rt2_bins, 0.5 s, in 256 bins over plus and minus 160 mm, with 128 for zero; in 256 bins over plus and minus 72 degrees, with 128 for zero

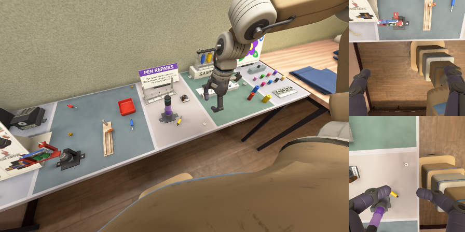R 336 -297 982, 0 0 -100, -99 12 0, 40, tips 0 -34 134, 0 23 131. L 283 298 1166, 0 0 -100, 0 -100 0, 126, tips 0 75 146, 0 -74 147. Base. Camera 89 -29 1356, 55 -23 -81, -38 -92 0

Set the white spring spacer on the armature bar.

0 125 123 98 128 128 143 204 128 133 128 128 126 128 128 128 128 128 128 128 0 128 128 128 128 128 128 128 128 128
